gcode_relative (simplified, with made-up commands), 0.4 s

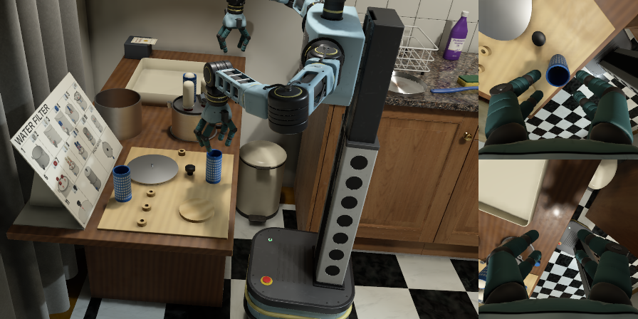R 379 -296 1041, 1 0 -100, -87 -49 -1, 55, tips 18 -36 131, 19 36 131, -19 36 131, -19 -36 131. L 354 263 944, 0 0 -100, -73 -69 0, 50, tips 19 33 130, 19 -33 131, -19 -33 131, -19 33 131. Base. Camera 193 1479 1681, 6 -84 -54, -99 -12 7

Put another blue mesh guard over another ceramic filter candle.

T1 G91 G1 X0.0 Y0.0 Z0.0 A0.0 B0.0 C0.0 S55.6
T2 G91 G1 X0.4 Y0.4 Z-34.9 A0.0 B0.0 C0.0 S49.8
